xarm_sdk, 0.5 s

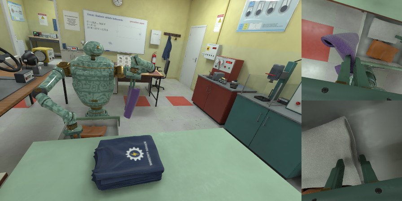R 551 -94 679, 20 18 -96, -1 -98 -19, 33. L 441 314 1090, 14 -9 -99, 1 -100 9, 8. Base. Camera 1447 147 1459, -86 29 -41, 26 96 13
right.set_servo_cartesian([551.5, -94.0, 679.1, -169.0, -11.1, -2.6])
right.set_gripper_position(254)
left.set_servo_cartesian([440.7, 313.9, 1090.4, 174.9, -7.8, 1.2])
left.set_gripper_position(64)
base.move(0.0, 0.0, 0.0)

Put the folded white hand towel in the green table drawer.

right.set_servo_cartesian([547.2, -130.4, 696.8, -174.3, -10.9, -1.5])
left.set_servo_cartesian([440.6, 313.7, 1090.6, 175.0, -7.8, 1.2])
left.set_gripper_position(44)
base.move(0.0, -0.1, 0.0)
